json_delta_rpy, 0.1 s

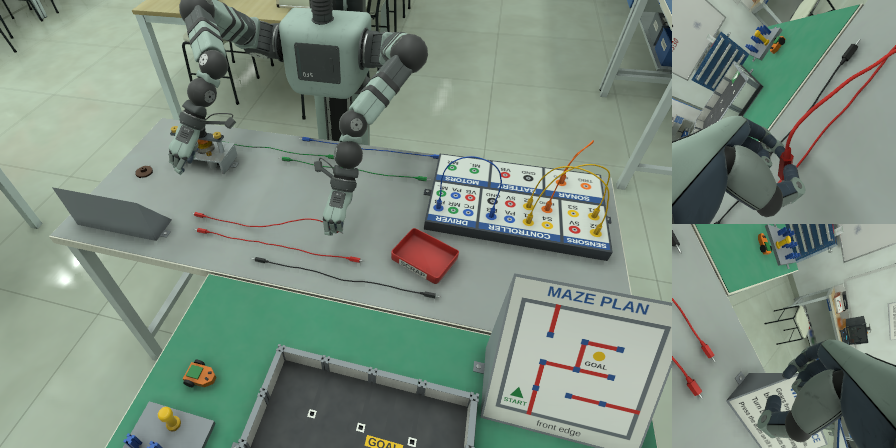R 625 -207 185, 0 -35 -94, 100 0 0, 14, tips 14 20 90, 14 58 91, 5 37 62, -9 34 55. L 642 199 64, 0 0 -100, -100 6 0, 2, tips 15 -28 90, 15 -48 91, 6 -38 53, -9 -36 47. Base. Camera 1384 475 925, -65 -23 -73, -28 96 -5

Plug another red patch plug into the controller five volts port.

{"right": {"position": {"x": 0.4, "y": -0.1, "z": -0.3}}, "left": {"position": {"x": 0.4, "y": -0.1, "z": -0.2}, "grip": 0.00}, "base": {"forward": 1.4, "left": 8.4, "turn_left": -0.1}}
